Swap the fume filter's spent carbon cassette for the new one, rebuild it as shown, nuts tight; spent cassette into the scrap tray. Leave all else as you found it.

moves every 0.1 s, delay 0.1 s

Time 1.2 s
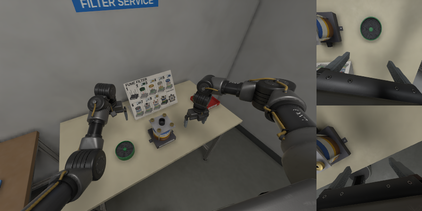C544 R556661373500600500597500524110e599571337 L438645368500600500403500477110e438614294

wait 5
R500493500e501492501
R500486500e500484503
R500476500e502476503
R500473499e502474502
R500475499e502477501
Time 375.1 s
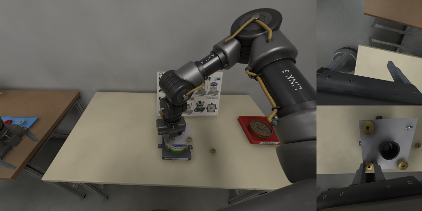C544 R512630329500600500599500512025e561526342 L359630312500600500505500600110e349540257

R500500500500564500500
R500500500500565500500
R500500500500566500500e504503502
R500500500500565500500
R500500500500565500500
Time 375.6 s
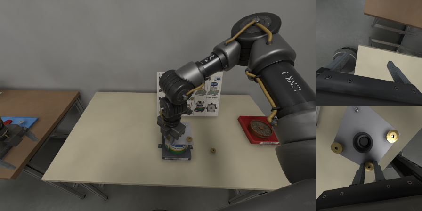C544 R512630329500600500562500421025e562529342 L359630312500600500505500600110e349540257

R500500500500566500500e503503501
R500500500500566500500
R500500500500566500500
R500500500500565500500e502503501
R500500500500565500500
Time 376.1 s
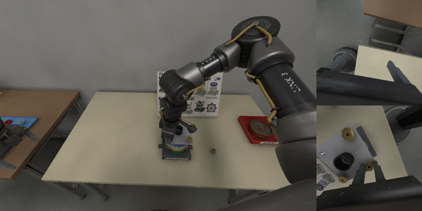C544 R512630329500600500458500409025e563530343 L359630312500600500505500600110e349540257

R500500500500566500500
R500500500500566500500e502503501
R500500500500566500500
R500500500500565500500
R500500500500565500500e501504501
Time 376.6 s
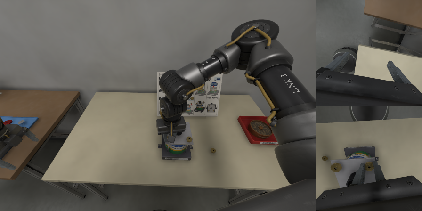C544 R512630329500600500400500497025e564532343 L359630312500600500505500600110e348540257

R500500500500565500500
R500500500500566500500
R500500500500566500500e500502500
R500500500500565500500
R500500500500565500500
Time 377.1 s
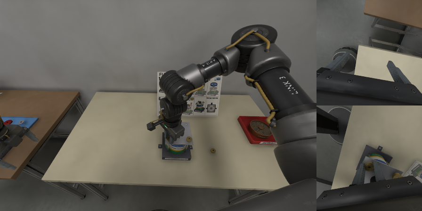C544 R512630329500600500452500588025e565534344 L359631312500600500505500600110e348540257

R500500500500565500500
R500500500500565500500e501503501
R500500500500565500500
R500500500500553500500
R500500500500530500500
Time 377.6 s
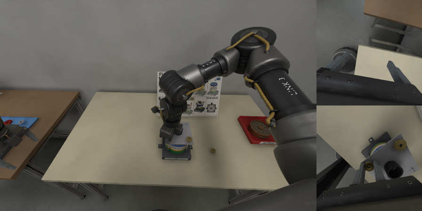C544 R512630329500600500555500583025e565536344 L359630312500600500505500600110e348540257

hold
hold
hold
R500500500500500500510
R500500500500500500508
hold
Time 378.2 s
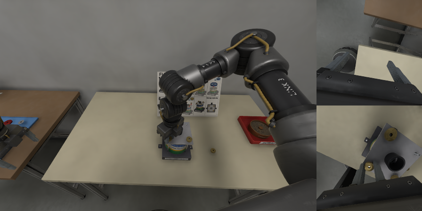C544 R512630329500600500575500566025e565537344 L359631312500600500505500600110e348540257

hold
R500500500500487500500
R501500500500465500500e499496499
R501500499500447500500
R500500499500440500500
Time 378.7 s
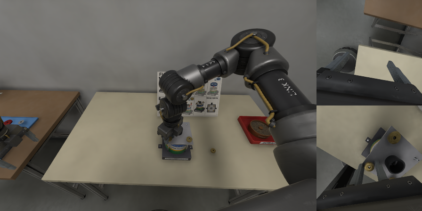C544 R512630329500600500561500579033e565537344 L359631312500600500505500600110e348540257

R500500500500439500500e498497499
R500499500500439500500
R500499500500439500500
R500500500500438500500e498495499
R500500500500439500500
